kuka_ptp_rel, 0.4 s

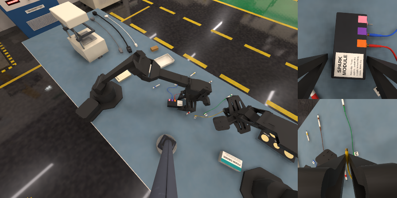R joints 67 -8 122 -28 45 -59, 268 -153 136, 46 24 -86, -50 -73 -47, 4. L joints 66 47 60 1 97 2, 249 44 15, -18 36 -92, 89 45 0, 63. Camera -106 35 649, 40 26 -88, 54 -84 0

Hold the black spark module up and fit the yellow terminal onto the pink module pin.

R: GRIP(0.0)
L: PTP_REL {A1 0.00, A2 0.00, A3 0.12, A4 0.09, A5 -0.09, A6 -0.02}
L: GRIP(39.2)
